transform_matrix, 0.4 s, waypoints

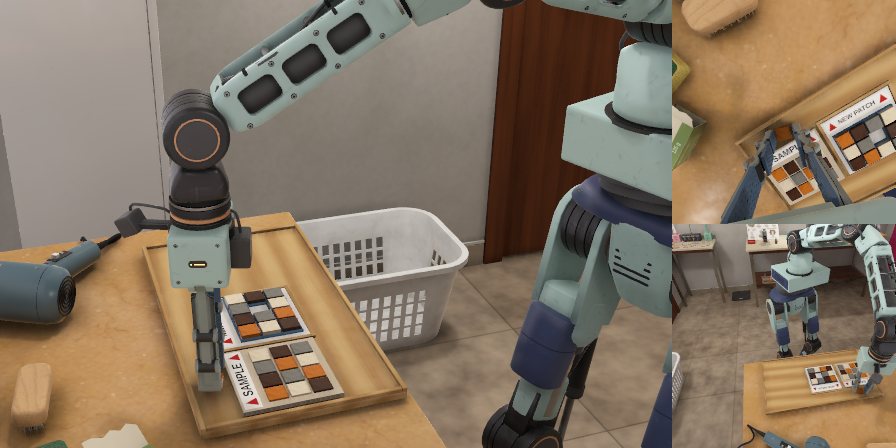R 662 -121 41, 0 0 -100, -60 -80 0, 31. Base. Camera 1099 660 653, -55 -70 -44, -79 62 0
matrix: 0.800 -0.600 0.000 0.662 -0.600 -0.800 0.002 -0.121 -0.001 -0.002 -1.000 0.041; gripper: 0.031
base: 0.000 0.000 0.000

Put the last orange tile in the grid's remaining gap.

matrix: 0.800 -0.600 0.001 0.663 -0.600 -0.800 0.003 -0.121 0.000 -0.003 -1.000 0.038
base: 0.000 -0.001 0.000
